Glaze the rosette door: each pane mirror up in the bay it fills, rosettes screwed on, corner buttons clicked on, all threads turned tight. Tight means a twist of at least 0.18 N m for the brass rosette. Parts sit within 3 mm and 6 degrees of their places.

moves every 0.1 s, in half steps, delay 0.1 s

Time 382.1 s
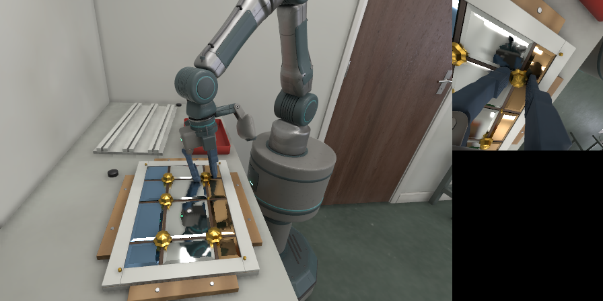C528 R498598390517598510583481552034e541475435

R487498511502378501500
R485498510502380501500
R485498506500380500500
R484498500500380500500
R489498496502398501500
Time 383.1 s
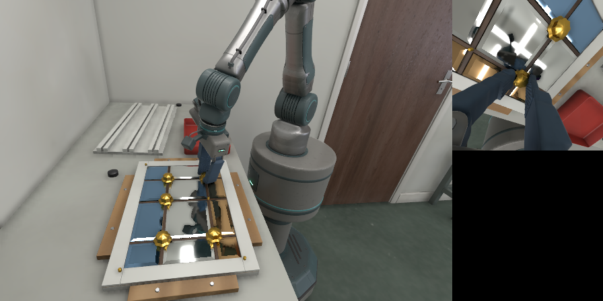C528 R493599391490598517451480585023e546473435

hold
hold
hold
R504500502500522500500
R505500503500548500500
R510500503500578500500
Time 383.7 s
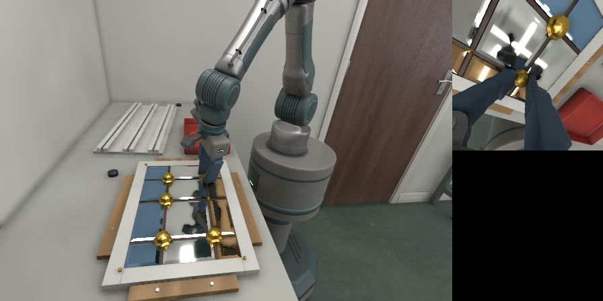C528 R494599391492598519463480591023e545473434

R511500504500598500500
R512500502500612500500
R512500500500614500500
R513500498500614500500
R511500497500610500500
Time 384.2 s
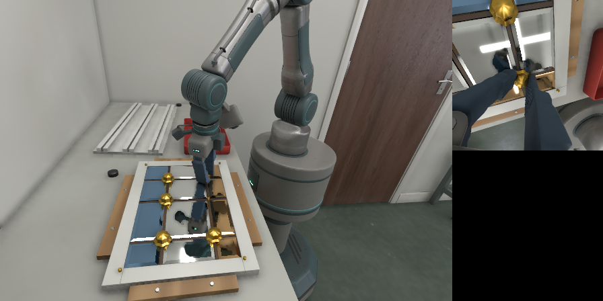C528 R496599391508598519539480590023e542475433

R508500498500586500500
R504500500500560500500
R504500502500544500500
R504500502500540500500
R504500502500540500500
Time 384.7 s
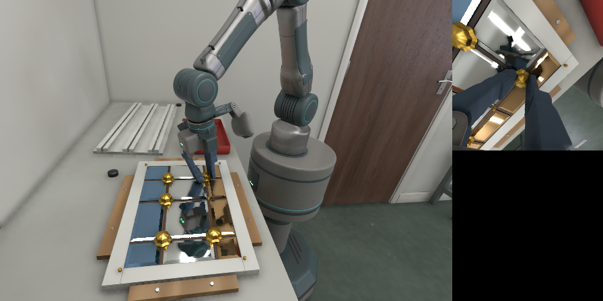C528 R498599389517598510584480550023e540475434

R504500502500544500500
R504500497500568500500
R505500496500594500500
R504500493500610500500
R501500494498608499500
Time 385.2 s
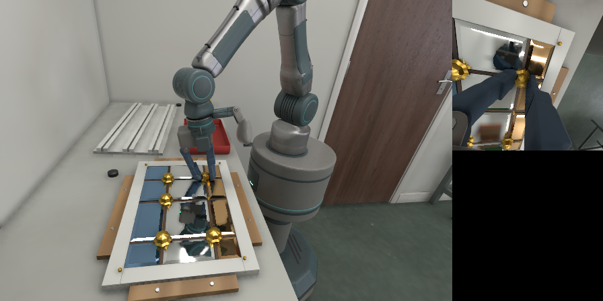C528 R498599387519598498598481491023e540474437

R502500496498586499500
R502500501501560498500
R502500501501544498500
R504500502501540498500
R504500502499540497500
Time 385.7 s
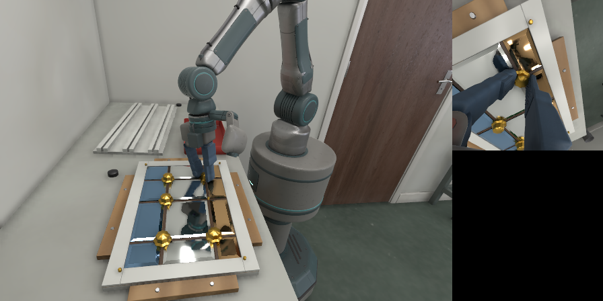C528 R497599385515598488580481443022e542473440

R502500501499542497500
R502500501499554497500
R500500500499568497500
R500500500499572497500
R500500500498568499500
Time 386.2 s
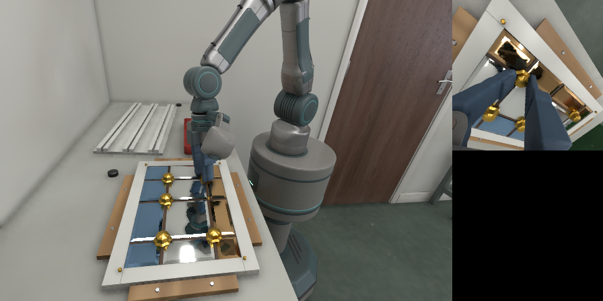C528 R496599384508598483545481413022e544471442

R499500502498564499500
R499500502498562499500
R499500502496562498500
R499500502496564498500
R499500502496564498500
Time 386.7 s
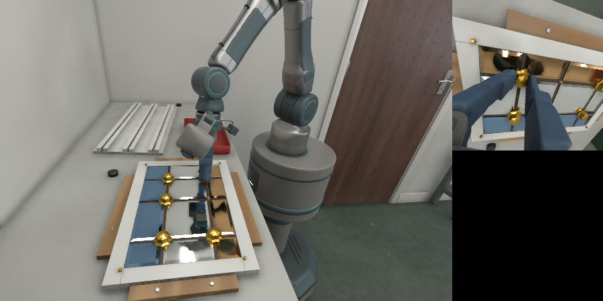C528 R494599384498598481495481402022e547470443

R501500503498560499500
R501500503498548499500
R504500502498534499500
R504500502498524499500
R504500502498522499500
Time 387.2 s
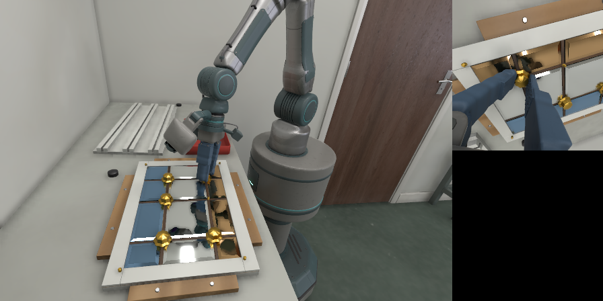C528 R493599385491598483461481410022e549470444

R504500502498522499500
R504500502498526499500
R504500502496538498500
R501500503496552498500
R500500504498560499500
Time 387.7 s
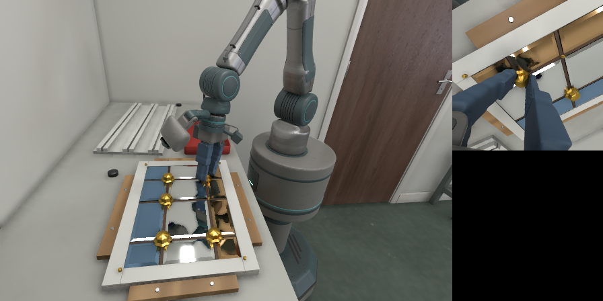C528 R492599385487598485438480424022e549469443

R500500504498560499500
R503500504498548499500
R504500502498534499500
R504500502498524499500
R504500502497522501500
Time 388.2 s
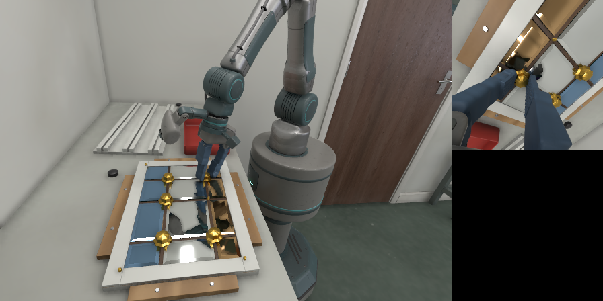C528 R492599386483598490417480449022e550469443

R504500502497522501500
R504500502498526499500
R503500504498538499500
R503500504498552499500
R502500505500560500500
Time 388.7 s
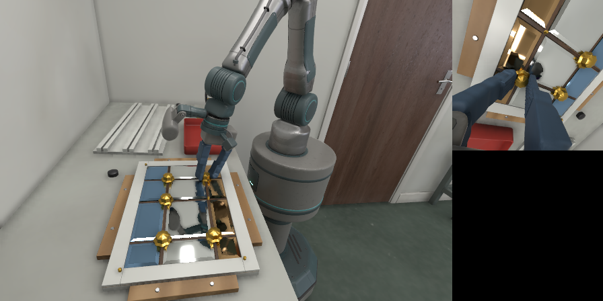C528 R491599387481598495405480474022e550470442

R503500506500564500500
R503500506498564499500
R503500506497560501500
R503500504497540501500
hold
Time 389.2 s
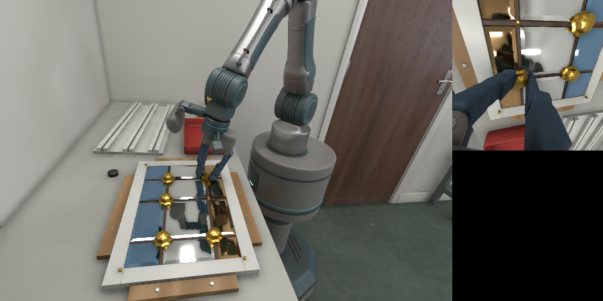C528 R491599389480598504404480520022e549471439

R503500499500504500500
hold
hold
hold
R502498501500500500500
hold
hold
hold
R502498501500500500500
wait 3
R502498501500500500511
hold
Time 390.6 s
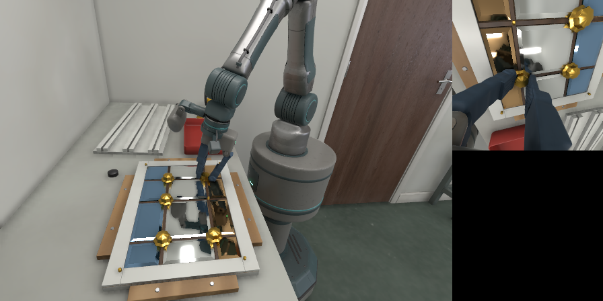C528 R491599389481598505404480521022e549471439

hold
hold
R502498501500498500500
R498498499500480500500
R496498495499454502500
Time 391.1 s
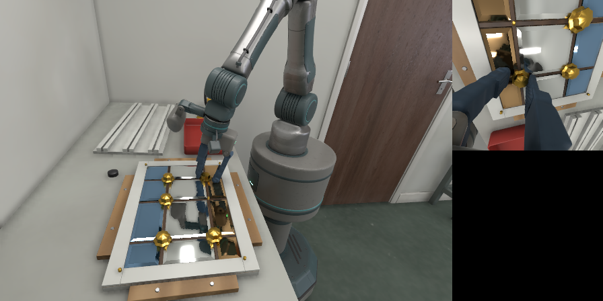C528 R491599388480598504403480516034e549471439

R498498492499426502500
R503498490500406500500
R506498489500396500500
R507498490500394500500
R509496491499396502500
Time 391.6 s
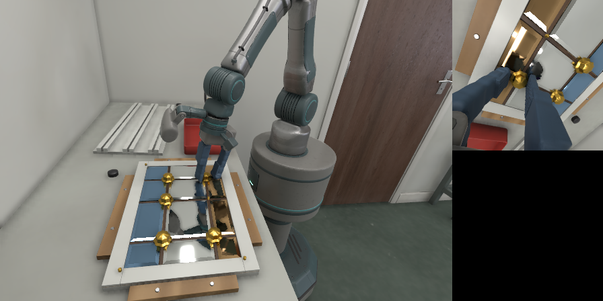C528 R492599385484598489420481444034e550470442

R511496492499396502500
R513498493500396500500
R515498497500394500500
R517498498498390499500
R517498502498388499500
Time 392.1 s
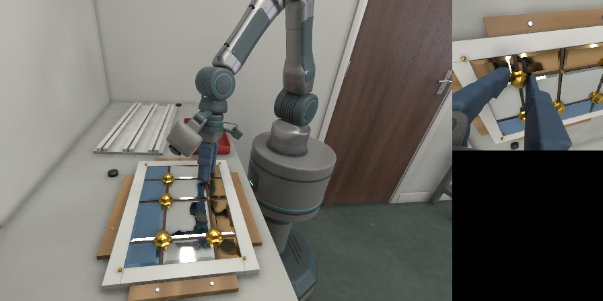C528 R494599384497598481486480403034e548470443

R515498506500398500500
R510500507500418500500
R507500508500446500467
R502500505
hold
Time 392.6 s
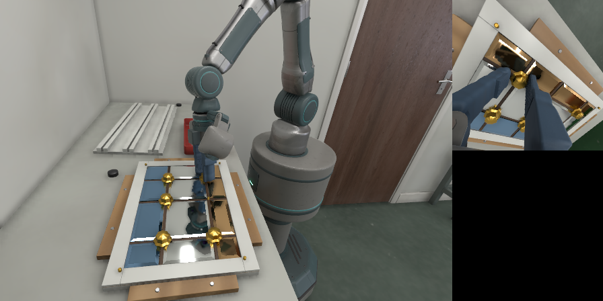C528 R497599385510598483552480417024e544471442

R502500501500500500500
hold
hold
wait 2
R502500501500512500500
R500500500500526500500
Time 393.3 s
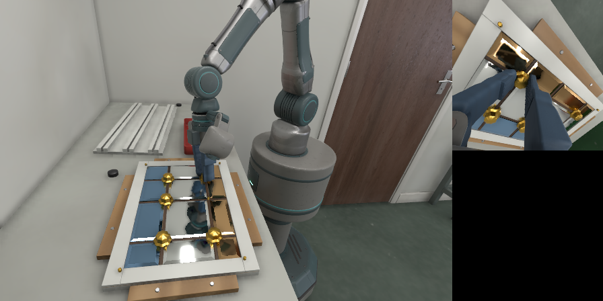C528 R496599385510598483550480416022e544471442

R497500501500542500500
R496500500500554500500
R502498501500500500500
hold
hold
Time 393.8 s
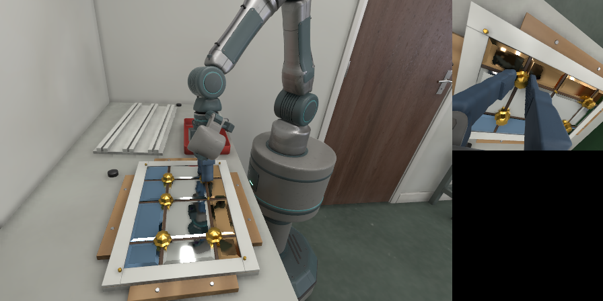C528 R496599385508598482538481410022e544471442

hold
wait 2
R502498501500506500500
R500498500498514499500
hold
hold
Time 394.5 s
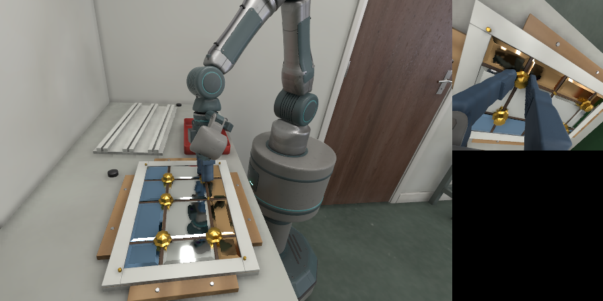C528 R496599385507598482534480408022e545471442

hold
R502498501499504502511
hold
R502496501
R501498503
hold
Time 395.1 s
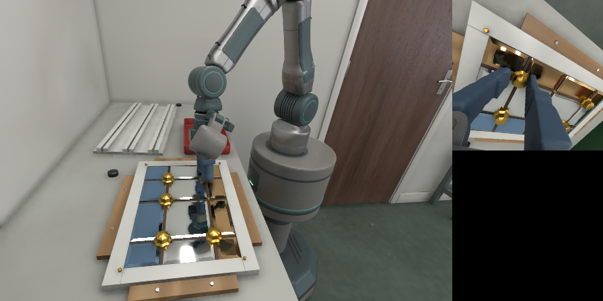C528 R496599384506598482533481407033e545471443

hold
hold
hold
R501490503
R502476501
R501462514500500500503
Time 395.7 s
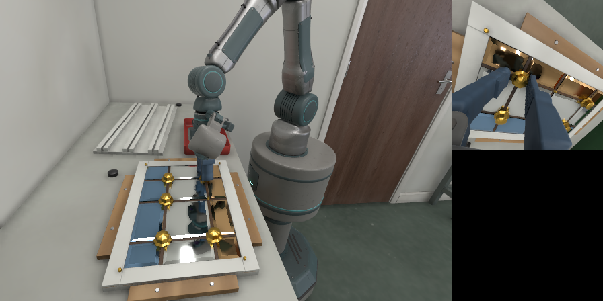C528 R496597384506598481532480407033e546470443

R498450542
R492446578498498499506
R486448609
R483462627
R481478635
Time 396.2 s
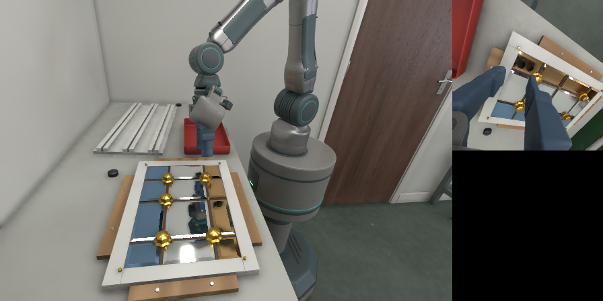C528 R493586404507598480533479408041e555466456

R479490639
R481496640
R480500642
R481500640502498501500
R480502642
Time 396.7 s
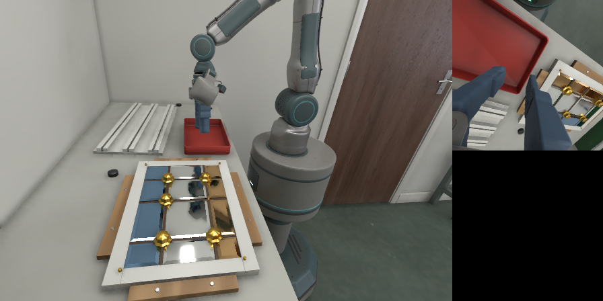C528 R488585438507598479533478408041e560465464

R481500640
R480500642503500499500
R481500640
R480502642
R481500640
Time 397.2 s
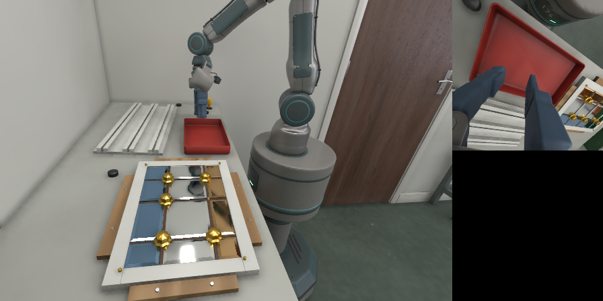C528 R484585473507597478533477409041e554466471

R481508640503500499500
R480518637
R480534628501498498500
R484542614
R488546585
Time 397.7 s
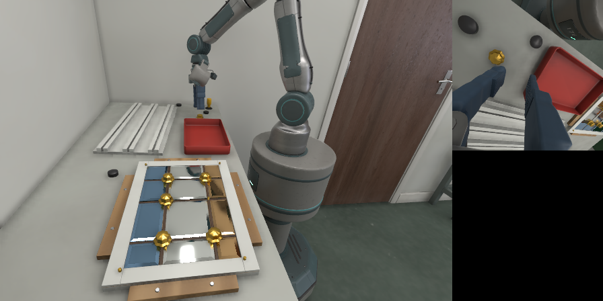C528 R480589502508597477534476409041e544469481

R494540549
R497528519
R500514504
hold
hold
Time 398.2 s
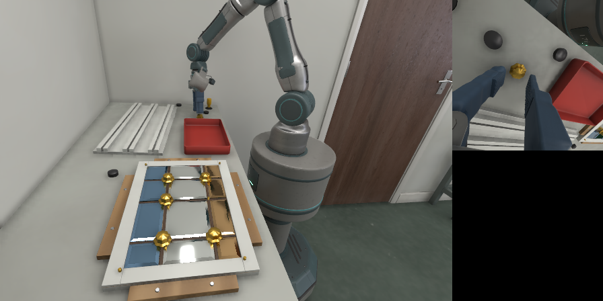C528 R478597512508597478534477409041e536473488

hold
hold
hold
R503496495
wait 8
R504500500500488500497
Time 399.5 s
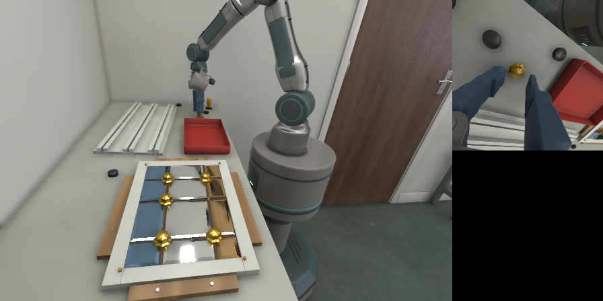C528 R478597511508597478534477409041e537473488

R507504504500474500490
R511510508502454501500
R514516512502446501500
R511520508502458501500
R507522504500480500500
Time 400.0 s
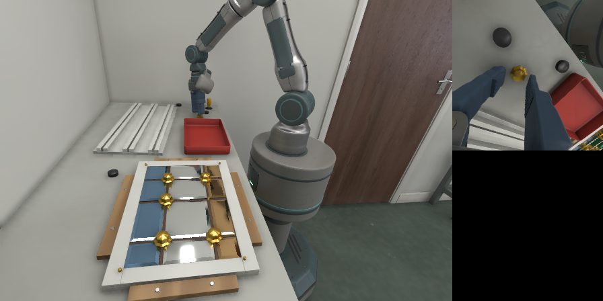C528 R480600513514597482561478424035e534474489

R503516499
R502508501500500500489
hold
hold
R501500498
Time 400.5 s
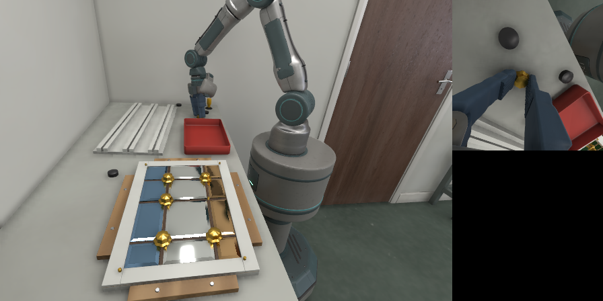C528 R481603514515597483564477427023e532475490

R501496498502500501496
R502484496
R504466493500498500500
R507444474500490500500
R509430450500478500500
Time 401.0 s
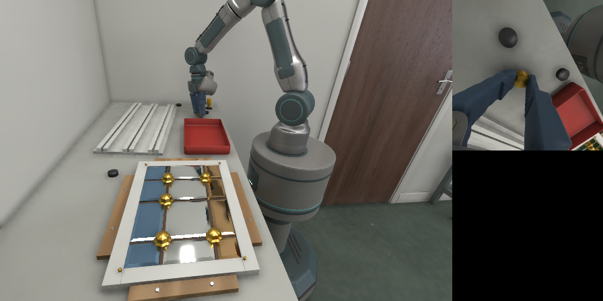C528 R481597512515597483566478428023e536473487

R514418419500462500500
R519418399500446500500
R522436380500428500500
R524460367498414499500
R525480361499402497500
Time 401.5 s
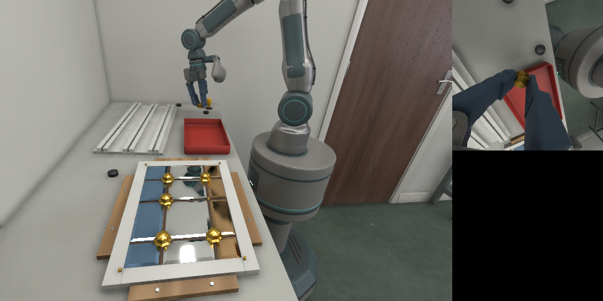C528 R484582490520598492590479462023e548467475

R524492360498396499500
R524498360498394499500
R522500359498394499500
R520500358498392499500
R520500358498392499500
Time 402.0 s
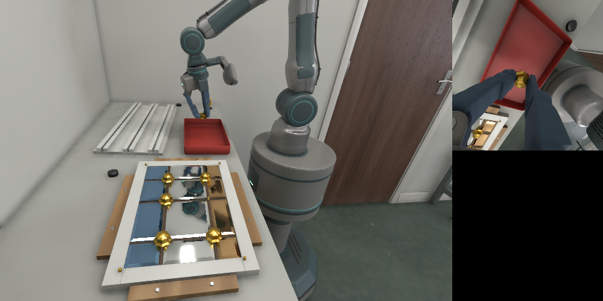C528 R489580456519597512586477547023e555466464

R519500360498394499500
R518500357498394499500
R518498357498392499500
R517498356498392499500
R517500356496392498500
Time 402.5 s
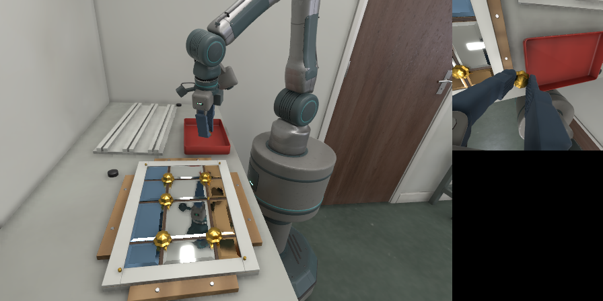C528 R494580417500597524504476597023e556466453

R518502355498394499500
R519510356498400499500
R518522357497410501500
R515536372496426498500
R514544391496444498500
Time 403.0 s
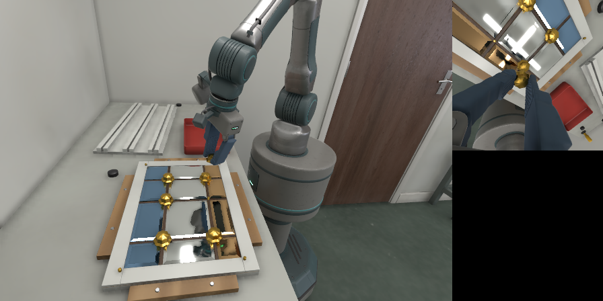C528 R497584382484597518433476570023e553470437

R510544428497466501500
R507536463497482501500
R502520488
hold
hold
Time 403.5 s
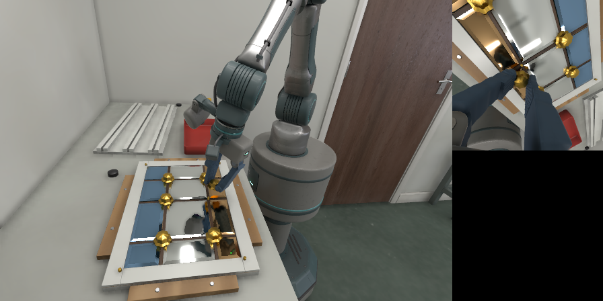C528 R499592372482597514422477558023e551473430

hold
R502498501
hold
R501498503
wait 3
R503498504500500500490
hold
hold
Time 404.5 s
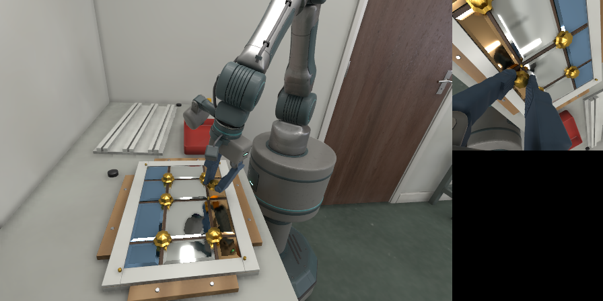C528 R499592372482597514422477558023e551474430

R502496501
hold
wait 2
R495504493
R488512484498500499500
R484520480
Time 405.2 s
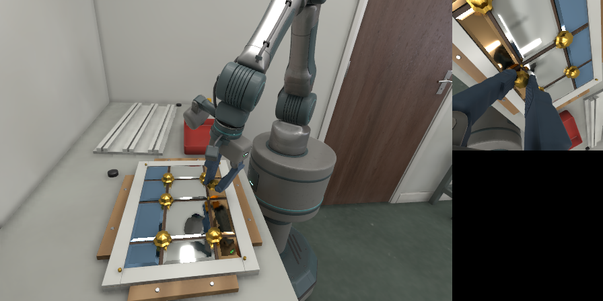C528 R498593371482597514422477558022e549475428

R488520484
R495514493
R498508499
R501506503
R501506503500504500500
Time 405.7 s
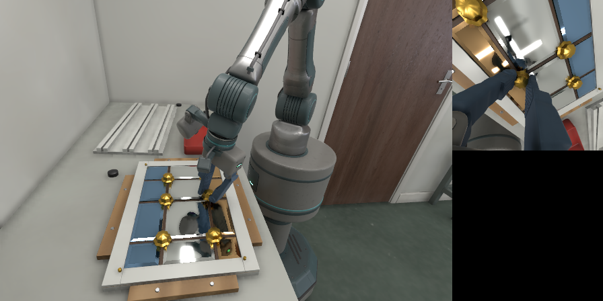C528 R495597368482598513422478558022e547477425

R504502505500522500500
R506498506500548500500
R510498507498580499500
R512498507498602499500
R515498506498616499500
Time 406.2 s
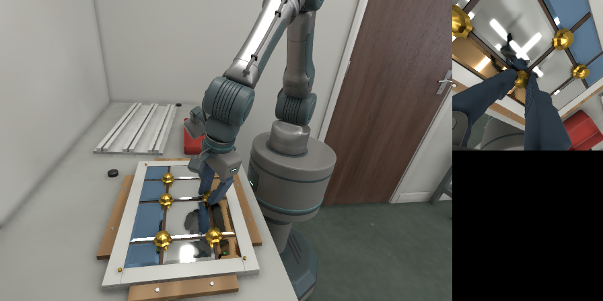C528 R496598369489598519451478584022e544479422

R516498504500618500500
R515498501500618500500
R514498499498618499500
R514498496498618499500
R513498493500618500500
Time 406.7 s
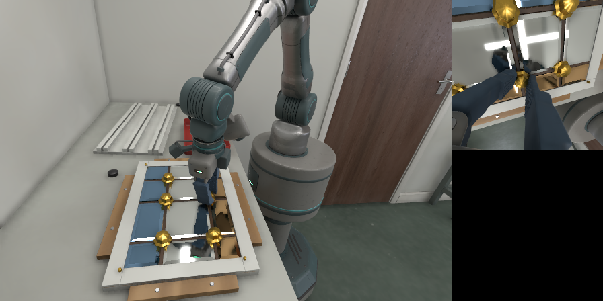C528 R499598369508598520537478590022e540481421

R512498491500618500500
R510498490498618499500
R507498488498618499500
R505498487498618499500
R500498487500618500500
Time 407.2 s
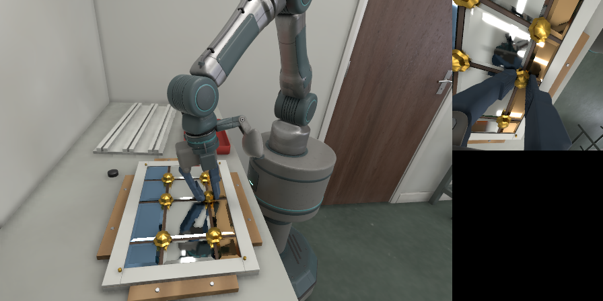C528 R501598366521598501598478505022e538479426

R498498487498618499500
R495498488498618499500
R494498490498618499500
R490498493498618499500
R489498494498618499500
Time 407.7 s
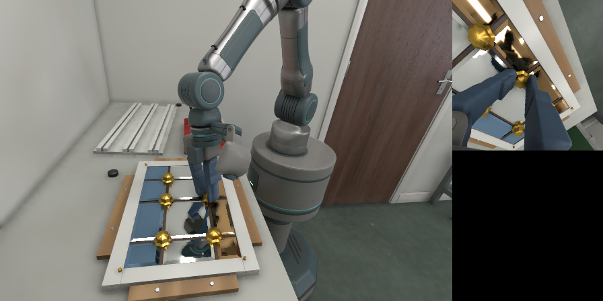C528 R500598363512598482555479419022e542475432

R489498496498614499500
R489496499498610499500
R490496501497604501500
R491496504497602501500
R493496505497600501500
